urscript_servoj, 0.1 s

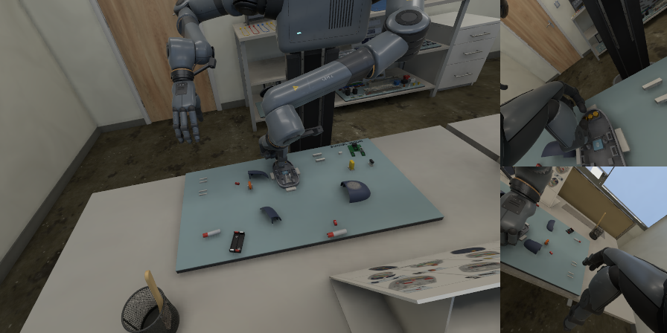R joints -62 65 33 144 49 -45 29, 350 -414 903, 0 0 -100, 100 0 0, 96, tips 17 -13 122, 29 106 123, 6 107 125, -18 107 121. L joints 71 1 -78 61 110 -78 -94, 399 -181 779, -3 -2 -100, 93 36 -4, 4, tips 18 -32 108, 25 -61 109, 6 -43 72, -13 -41 64. Torso joints 639. Base. Camera 992 -180 1259, -77 -11 -63, -3 99 -14
servoj([-1.0887, 1.1282, 0.5679, 2.5095, 0.8593, -0.7882, 0.4980]) # right
rq_move(0) # right
set_thumb([0.017, -0.013, 0.122]) # right
set_index([0.029, 0.106, 0.123]) # right
set_middle([0.006, 0.107, 0.125]) # right
set_ring([-0.018, 0.107, 0.121]) # right
servoj([1.2383, 0.0088, -1.3657, 1.0567, 1.9227, -1.3551, -1.6364]) # left
rq_move(244) # left
set_thumb([0.018, -0.032, 0.108]) # left
set_index([0.025, -0.061, 0.109]) # left
set_middle([0.006, -0.043, 0.072]) # left
set_ring([-0.013, -0.041, 0.064]) # left
set_torso([0.639])
set_base([0.000, 0.000, 0.0000])

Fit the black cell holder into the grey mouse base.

servoj([-1.0862, 1.1287, 0.5599, 2.5088, 0.8504, -0.7867, 0.5022]) # right
servoj([1.2558, 0.1152, -1.3659, 1.1956, 1.9490, -1.2983, -1.5274]) # left
set_thumb([0.017, -0.032, 0.108]) # left
set_index([0.026, -0.061, 0.109]) # left
set_middle([0.006, -0.043, 0.075]) # left
set_ring([-0.013, -0.041, 0.067]) # left
set_torso([0.641])
